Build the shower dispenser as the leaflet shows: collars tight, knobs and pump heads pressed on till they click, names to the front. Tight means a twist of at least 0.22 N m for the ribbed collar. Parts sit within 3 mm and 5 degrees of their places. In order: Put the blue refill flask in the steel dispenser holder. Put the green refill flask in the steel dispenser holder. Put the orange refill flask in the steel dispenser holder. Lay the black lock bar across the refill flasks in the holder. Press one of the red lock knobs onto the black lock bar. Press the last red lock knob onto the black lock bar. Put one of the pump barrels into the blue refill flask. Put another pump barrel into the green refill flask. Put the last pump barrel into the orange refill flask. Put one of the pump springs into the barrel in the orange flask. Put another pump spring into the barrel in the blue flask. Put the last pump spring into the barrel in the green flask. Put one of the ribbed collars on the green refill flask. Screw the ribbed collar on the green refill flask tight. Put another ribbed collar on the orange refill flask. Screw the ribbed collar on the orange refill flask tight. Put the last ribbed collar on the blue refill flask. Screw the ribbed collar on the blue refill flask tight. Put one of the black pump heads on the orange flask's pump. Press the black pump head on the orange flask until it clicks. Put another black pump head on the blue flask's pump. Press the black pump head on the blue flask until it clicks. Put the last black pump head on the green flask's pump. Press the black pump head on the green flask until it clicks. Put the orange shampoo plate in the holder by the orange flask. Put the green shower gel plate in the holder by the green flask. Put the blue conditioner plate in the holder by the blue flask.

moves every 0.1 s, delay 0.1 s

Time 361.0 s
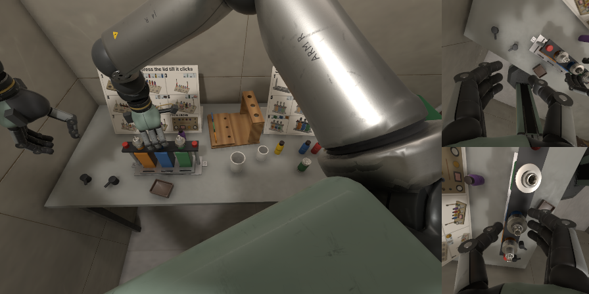C554 R446618345500600500550500414043t500469645i523529646m500529647r477529647e513510330 L397590321500600500587499549044t500532645i523470647m500470647r477470647e383503248 E474555

R501499499500445500500e498501499
R501499499500446500500e498503500
R501499499499446500500e498501499
R501499498499446500500e498500499
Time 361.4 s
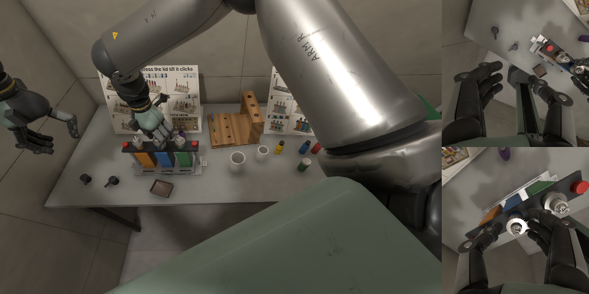C554 R446618344500600500598500479043t500469645i523529646m500529647r477529647e513510329 L397590321500600500587499549044t500532645i523470647m500470647r477470647e383503248 E474555

R501499498500446501500e499501500
R502500499500446501500e500502501
R502499499499446500500e499502500
R502498499499445500500e498501500
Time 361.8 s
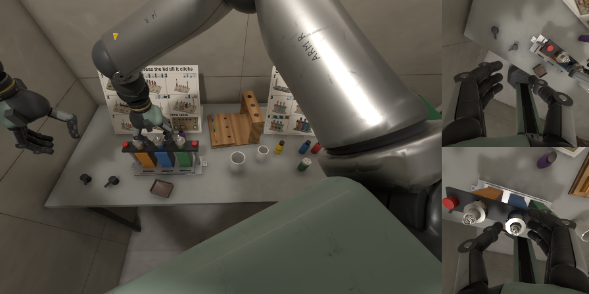C554 R446618344500600500582500557043t500469645i523529646m500529647r477529647e513510329 L397590321500600500587499550044t500532645i523470647m500470647r477470647e383503248 E474555

R502499499500446500500e499502501
R502500499500445501500
R502500499499445501500
R502500500500446500500
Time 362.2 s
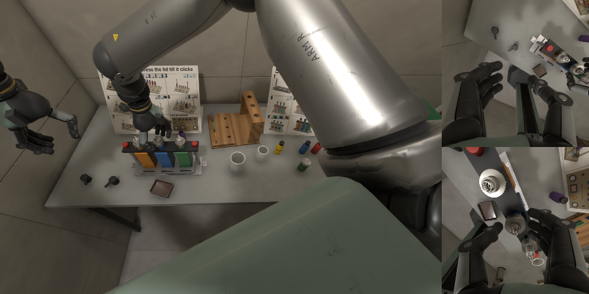C554 R446618344500600500513500599043t500469645i523529646m500529647r477529647e512508327 L397590321500600500587500550044t500532645i523470647m500470647r477470647e383503248 E474555

R502502500500450500500
R502501499499468500500
hold
R502499500500499501500
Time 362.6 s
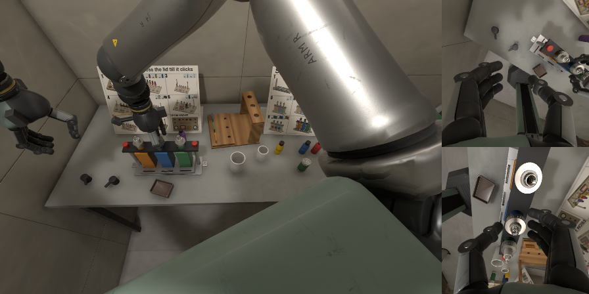C554 R446619344501600500466500594043t500469645i523529646m500529647r477529647e510505324 L397590321501600500587499550044t500532645i523470647m500470647r477470647e383503249 E474555

hold
hold
hold
hold
hold
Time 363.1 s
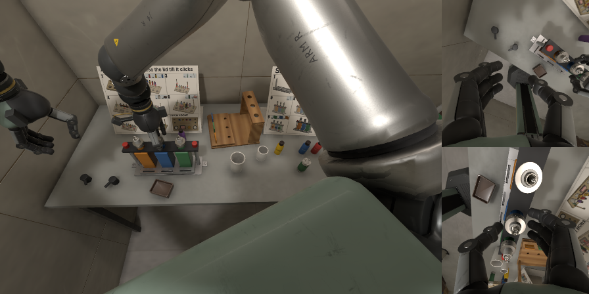C554 R446619344500600500466500594043t500469645i523529646m500529647r477529647e511505325 L397590321500600500587499549044t500532645i523470647m500470647r477470647e383503249 E474555

R501499500
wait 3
Rt500503500i500497500m500496500r500496500
Rt500505500i500495500m500495500r500495500
Rt500505500m500495500r500495500
Rt500505500i500495500m500495500r500495500
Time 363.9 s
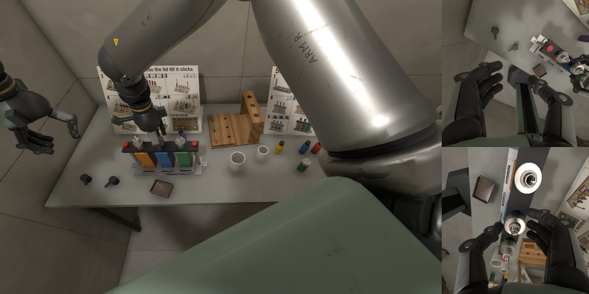C554 R446619344500600500466500594037t500471645i523526646m500526647r477526647e511505325 L397590321500600500587499550044t500532645i523470647m500470647r477470647e383503249 E474555

Rt500502500i500499500m500499500r500499500
Rt500508498i500497499m500496499r500496499
Rt500515495i500494498m500492498r500494498
Rr500494498
